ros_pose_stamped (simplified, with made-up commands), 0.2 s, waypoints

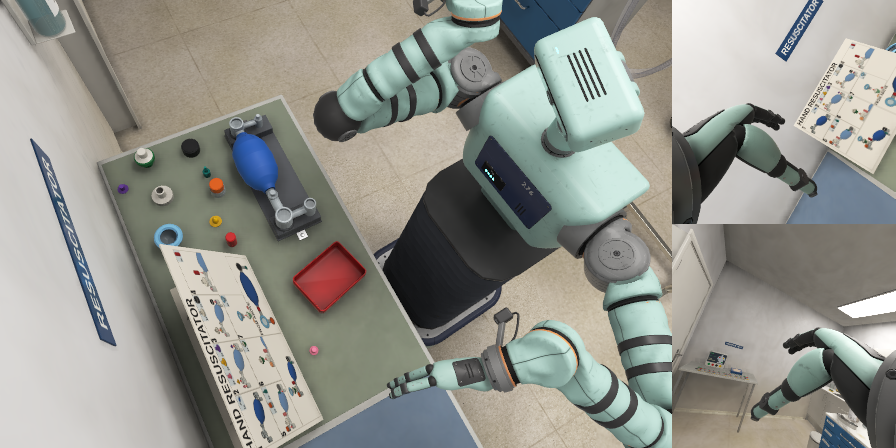R 147 -407 564, 11 -85 -52, -45 -51 73, 81, tips 13 -10 103, 20 89 104, 5 90 105. L 519 215 365, 42 -2 -91, -83 39 -39, 81, tips 13 10 103, 20 -89 104, 6 -89 105. Base. Camera 719 159 1156, -27 -28 -92, -84 54 8
right_pose: {position: {x: 0.1467, y: -0.4072, z: 0.5643}, orientation: {x: 0.853, y: -0.179, z: 0.160, w: 0.463}}
right_gripper: {position: 0.0806}
right_thumb: {thumb_x: 0.0127, thumb_y: -0.0103, thumb_z: 0.1033}
right_index: {index_x: 0.0198, index_y: 0.0890, index_z: 0.1043}
right_middle: {middle_x: 0.0055, middle_y: 0.0896, middle_z: 0.1053}
left_pose: {position: {x: 0.5191, y: 0.2153, z: 0.3650}, orientation: {x: -0.538, y: 0.815, z: -0.128, w: 0.172}}
left_gripper: {position: 0.0806}
left_thumb: {thumb_x: 0.0127, thumb_y: 0.0104, thumb_z: 0.1033}
left_index: {index_x: 0.0198, index_y: -0.0889, index_z: 0.1043}
left_middle: {middle_x: 0.0055, middle_y: -0.0894, middle_z: 0.1053}
base: {forward: 0.0000, left: 0.0000, turn_left: 0.000}

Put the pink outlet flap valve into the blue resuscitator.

right_pose: {position: {x: 0.1715, y: -0.3688, z: 0.6019}, orientation: {x: 0.760, y: -0.129, z: -0.069, w: 0.633}}
right_thumb: {thumb_x: 0.0126, thumb_y: -0.0103, thumb_z: 0.1033}
left_pose: {position: {x: 0.5189, y: 0.2151, z: 0.3649}, orientation: {x: -0.538, y: 0.816, z: -0.128, w: 0.172}}
left_thumb: {thumb_x: 0.0127, thumb_y: 0.0102, thumb_z: 0.1033}
left_index: {index_x: 0.0198, index_y: -0.0890, index_z: 0.1043}
